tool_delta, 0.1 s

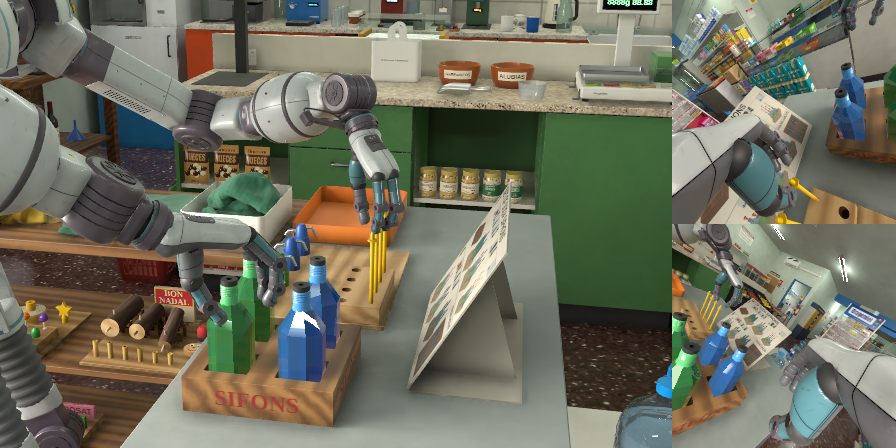R -128 487 1119, 29 95 12, 87 -32 37, 49, tips 22 23 153, 30 93 154, 6 93 154. L 74 523 1600, 0 100 0, -55 0 83, 31, tips 21 -32 153, 34 -84 155, 9 -83 154. Camera 743, 0 32 95, 100 -1 0

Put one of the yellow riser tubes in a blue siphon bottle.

R500500500500500500501t500500500i500500500m500500500 L501500502500500500498t500499500i500501500m500499500
